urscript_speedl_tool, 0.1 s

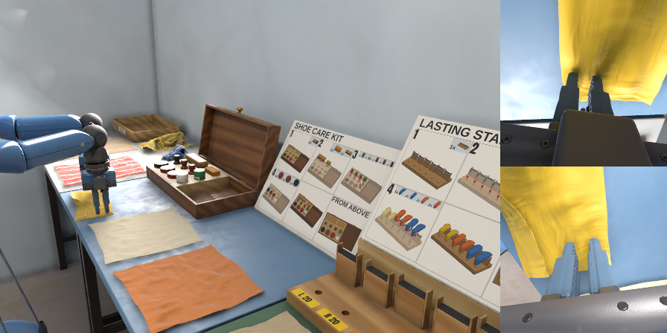R -453 532 1216, 0 100 0, 92 0 39, 16. L -526 533 1392, -1 100 0, -95 -1 -31, 15. Base. Camera 548, 0 31 95, 100 0 0

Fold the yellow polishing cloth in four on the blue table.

speedl(in_tool([0.000, -0.002, 0.007, 0.00, 0.00, 0.00]), a=5) # right
rq_move(212) # right
speedl(in_tool([0.001, -0.002, 0.005, 0.00, 0.00, 0.00]), a=5) # left
rq_move(215) # left
set_base([0.000, 0.000, 0.00])
